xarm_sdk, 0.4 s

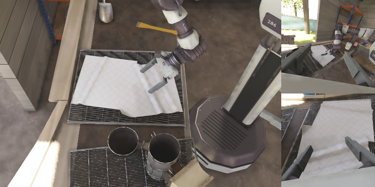R 501 -319 62, 66 -34 -67, -45 -89 1, 104. L 488 137 418, 5 -99 -11, -100 -5 -4, 104. Camera 1034 143 1056, -39 -37 -84, -71 70 3
right.set_servo_cartesian([501.4, -319.4, 61.7, 179.4, -47.7, -26.4])
right.set_gripper_position(850)
left.set_servo_cartesian([488.0, 137.4, 417.9, -159.9, -83.4, -107.3])
left.set_gripper_position(850)

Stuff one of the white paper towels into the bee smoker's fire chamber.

right.set_servo_cartesian([504.8, -320.7, 25.8, 179.5, -47.6, -26.0])
left.set_servo_cartesian([487.9, 136.2, 418.2, -159.4, -83.3, -107.7])
